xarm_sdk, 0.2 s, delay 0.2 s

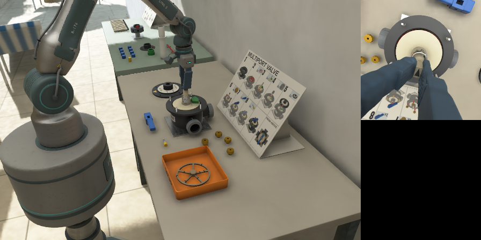R 503 225 181, 0 -1 -100, -12 99 -1, 9. Base. Camera 311 -936 749, 12 84 -53, 98 -17 -5
arm.set_servo_cartesian([503.3, 225.4, 180.8, -179.6, -0.1, -173.4])
arm.set_gripper_position(88)
base.move(0.0, 0.0, 0.0)

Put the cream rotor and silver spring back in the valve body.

arm.set_servo_cartesian([503.0, 225.0, 160.3, -179.6, -0.1, -173.4])
arm.set_gripper_position(0)
base.move(0.1, 0.0, 0.0)
